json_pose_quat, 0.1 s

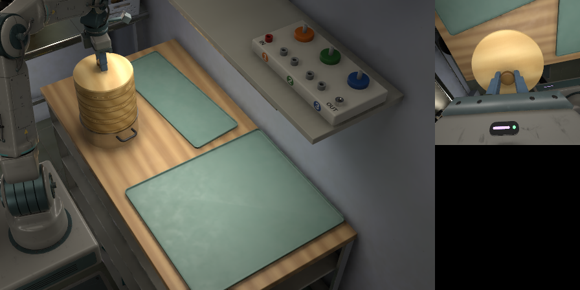R 411 330 280, 0 1 -100, -13 -99 -1, 29. Base. Camera -54 -1014 1442, 37 56 -74, 85 -53 2
{"arm": {"position": [0.411, 0.330, 0.280], "rotation": [0.003, -0.998, 0.066, 0.001], "gripper": 0.029}, "base": [0.000, 0.000, 0.000]}

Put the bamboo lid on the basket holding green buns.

{"arm": {"position": [0.412, 0.330, 0.280], "gripper": 0.046}}
